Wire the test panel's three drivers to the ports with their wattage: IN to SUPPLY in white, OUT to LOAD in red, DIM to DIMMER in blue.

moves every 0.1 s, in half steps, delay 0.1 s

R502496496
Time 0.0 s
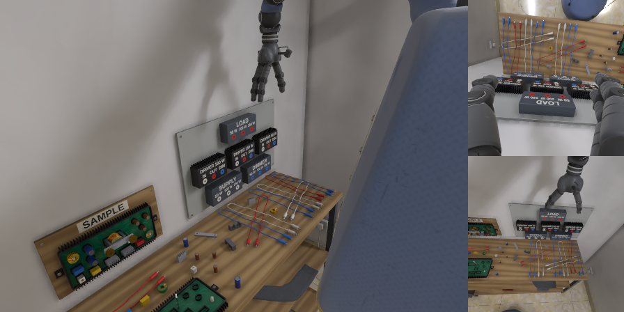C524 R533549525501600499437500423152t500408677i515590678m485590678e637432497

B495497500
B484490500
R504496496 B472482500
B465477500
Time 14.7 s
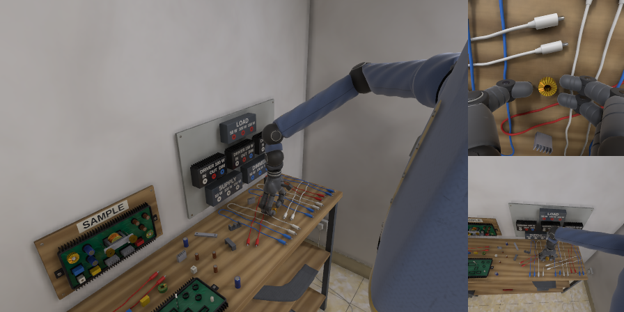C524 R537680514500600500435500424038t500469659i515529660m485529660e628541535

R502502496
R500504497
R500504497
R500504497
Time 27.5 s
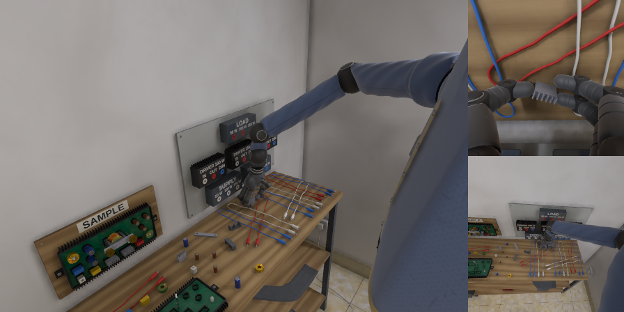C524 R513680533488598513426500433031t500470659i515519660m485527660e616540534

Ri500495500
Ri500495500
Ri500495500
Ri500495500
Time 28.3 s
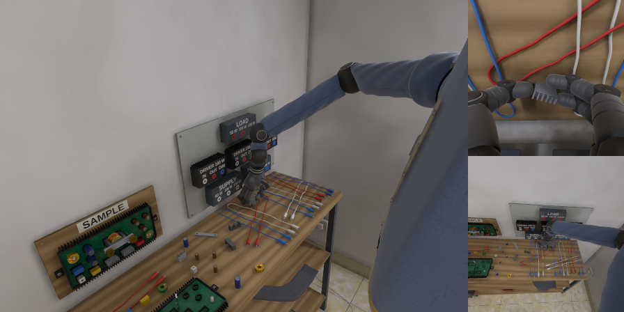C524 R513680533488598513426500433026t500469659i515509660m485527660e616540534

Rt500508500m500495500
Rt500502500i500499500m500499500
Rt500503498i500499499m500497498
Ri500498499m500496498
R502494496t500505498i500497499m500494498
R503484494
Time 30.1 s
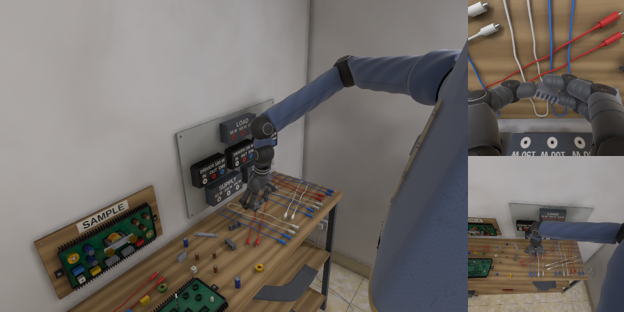C524 R515663495488598514426500433018t500475659i515504659m485527660e609534533

R479496392e421512483
R476498392e414510478
R474502393e413518474
R473506391499500501500e409514467
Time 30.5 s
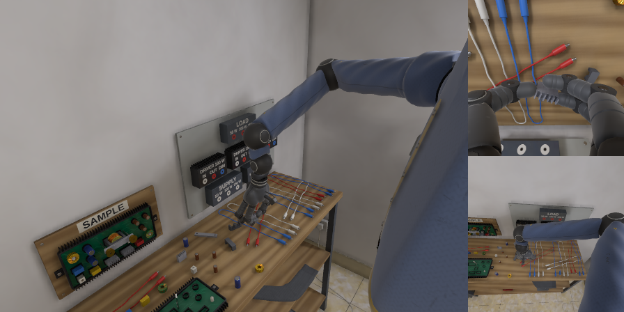C524 R510662472488598514426500433018t500475659i515504659m485527660e591536529

R473512394e394490456
R473518400e393492449
R474526413e414514454
R479536427e439540461
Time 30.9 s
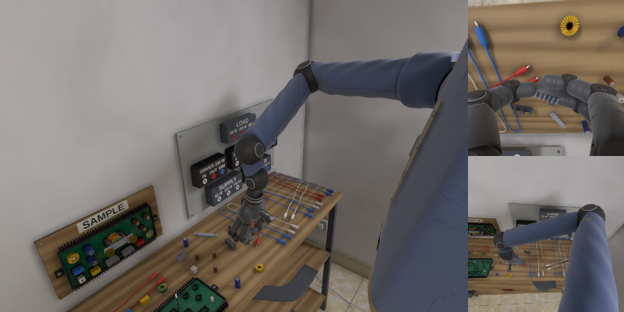C524 R504665450488598514426500433018t500475659i515504659m485527660e567535520

R485542451e462544470
R493544471
R496538487
R500530494
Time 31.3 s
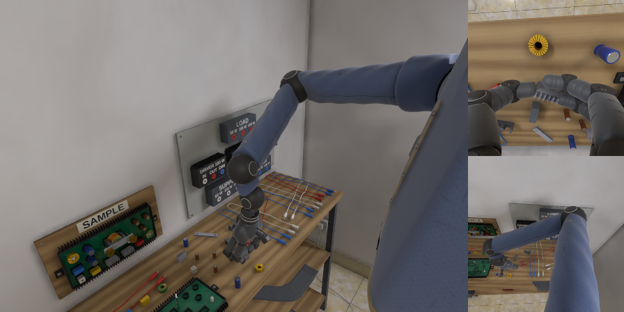C524 R501674439488598513426500433018t500475659i515504659m485527660e556543513

R500518497500500500500
R500508497
R499502496
R500502497
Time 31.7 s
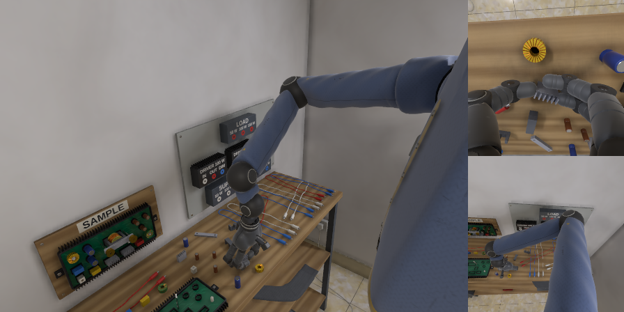C524 R500679438488598513426500433018t500475659i515504659m485527660e556548512

hold
hold
hold
Rt500503499m500496499
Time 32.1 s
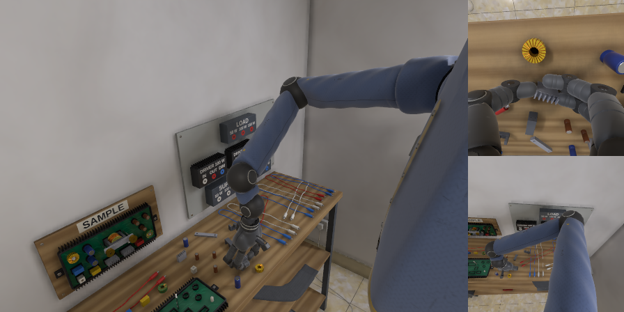C524 R500680438488598513426500433018t500475659i515504659m485528661e556548512

Rt500501500m500498500
Rt500499500i500501500m500501500
Rt500498500i500503500m500502500
Rt500496500i500504500m500503500
Rt500495500i500505500m500504500
Rt500489501i500521501m500511508
Rt500493500i500524501m500508505
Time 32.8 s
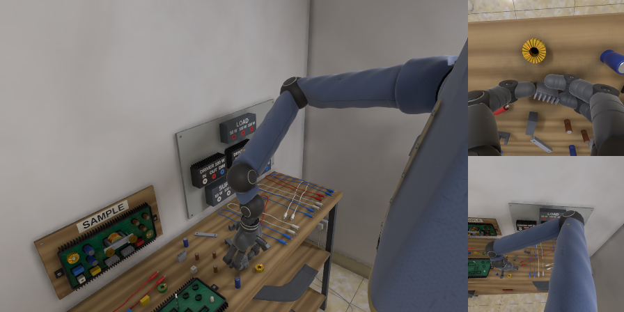C524 R501680439488598513426500433025t500471659i515508658m485531661e557548512

Rt500497499m500503500
Rt500501499i500511501m500496494
R500496497m500495495
R500484497
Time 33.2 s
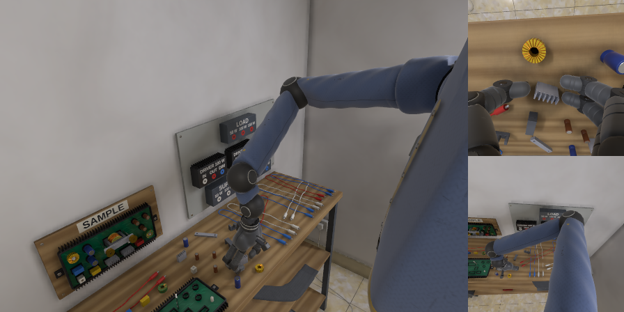C524 R501680438488598513426500433045t500466658i515531660m485535662e557548512

R500468497
R503452500500496500500m500499499
R508442503500488500500e518458516
R515440510500468500500e538450530
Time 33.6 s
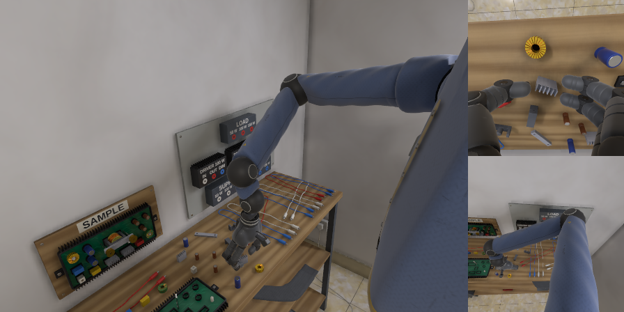C524 R501672439488598512427500431044t500466659i515532660m485533660e558541514

R525446518497448500500e572456545
R533454527496434498500e596464553
R540462534496428498500e611470555
R547468539494428497500e617470553
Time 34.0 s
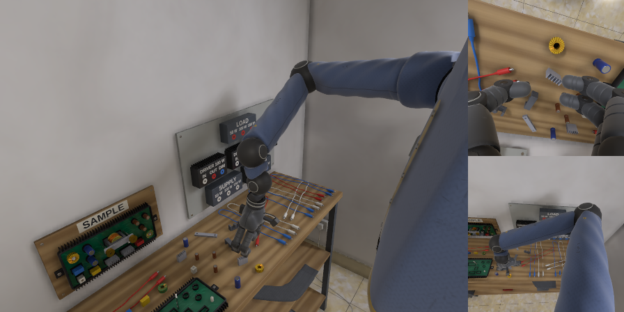C524 R505663443484599506454498411044t500466659i515532660m485532660e570534521

R551474543494428497500e619472546
R555478547494428497500
R558478550494428497500
R563482553496428496500
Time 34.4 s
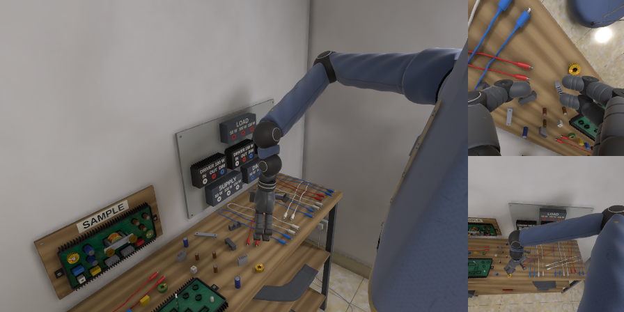C524 R518656453486599492514494401044t500466659i515532660m485532660e600527532

R566486556497428494500e589476516
R569490559497430494500e577472510
R568490562499432493500e570476508
R571492562500432494500e561476504
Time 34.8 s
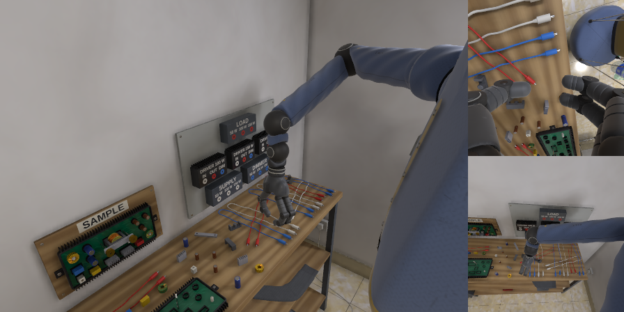C524 R531654464494599485557491418044t500466659i515532660m485532660e614522534

R574494562500434494500
R575496564502434493500
R575496564502436493500
R575498564502436493500e543484499
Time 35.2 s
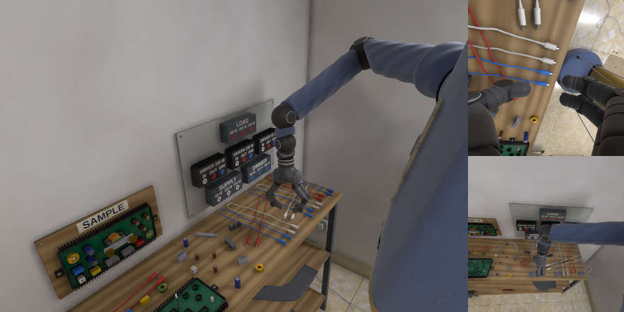C524 R547653478505599484589488455044t500466659i515532660m485532660e627518535

R577500565503436492500e537482499
R577500565505436493500e538484497
R578502564505438493500e547490498
R580506565506438495500e551494496
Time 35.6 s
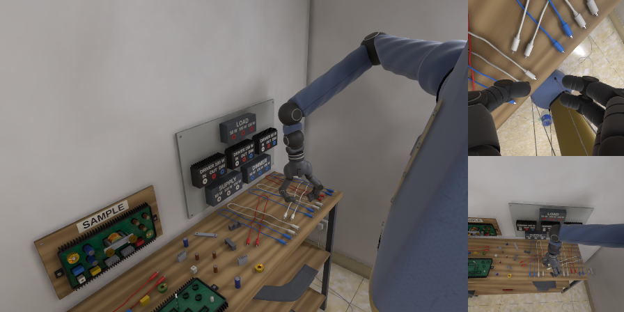C524 R566654495515598490599485507044t500466659i515532660m485532660e641513534

R578510564506438495500e550498495
R570510558506440495500
R560512548506444495500e550518495
R547512536507452496500e550530495
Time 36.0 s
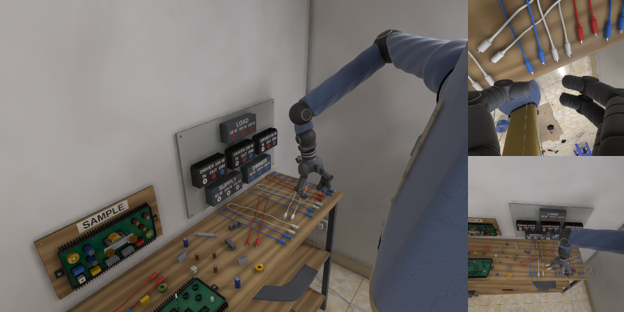C524 R580656507520598499588483544044t500466659i515532660m485532660e650513533

R533514527506460497500e540528496
R521514516504470499500
R508510506504478499500
R504506499
